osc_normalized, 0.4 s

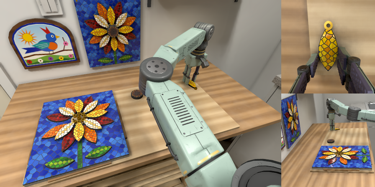R 784 -271 33, 1 0 -100, 0 100 0, 37. Base. Camera 243 180 485, 72 -24 -65, -31 -95 1

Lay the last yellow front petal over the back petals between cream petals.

[0.000, 0.000, 0.030, 0.000, 0.000, 0.000, 0.51, 0.000, 0.000, 0.000]
